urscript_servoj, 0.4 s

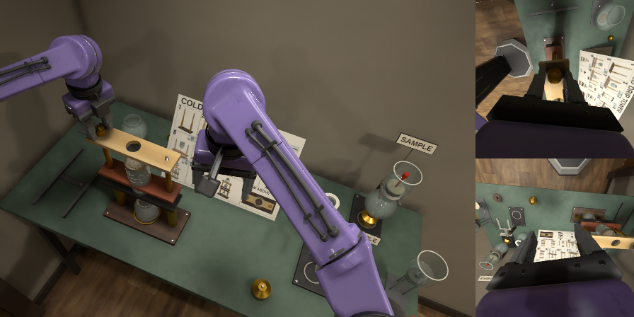R joints 140 39 77 92 1 -136 96, 431 -158 1203, 0 0 -100, -18 98 0, 74. L joints 116 35 79 78 -28 -122 -27, 564 187 1076, 1 0 -100, 93 -37 1, 36. Torso joints 698. Base. Camera 105 -226 1729, 60 9 -79, 28 -95 11
servoj([2.4357, 0.6732, 1.3471, 1.6111, 0.0142, -2.3820, 1.6841]) # right
rq_move(55) # right
servoj([2.0316, 0.6075, 1.3824, 1.3550, -0.4890, -2.1359, -0.4726]) # left
rq_move(157) # left
set_torso([0.698])
set_base([0.000, 0.000, 0.0000])

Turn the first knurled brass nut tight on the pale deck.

servoj([2.1833, 0.5627, 1.1467, 1.3468, -0.4121, -1.9827, 0.3831]) # left
